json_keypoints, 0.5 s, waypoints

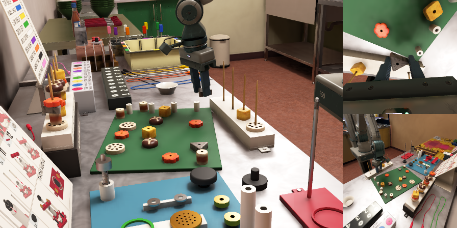R 518 -81 92, -13 -5 -99, 40 -92 0, 37. Base. Camera 690 975 422, -7 -93 -35, -99 10 -5
{"arm": {"points": [533.7, -74.7, 211.2, 507.1, -54.7, 92.5, 529.6, -106.7, 92.3]}, "base": [0.0, 0.0, 0.000]}

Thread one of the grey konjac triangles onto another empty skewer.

{"arm": {"points": [521.6, -80.3, 249.4, 502.7, -52.6, 130.8, 505.5, -108.9, 130.6]}, "base": [-0.3, 0.0, 0.000]}
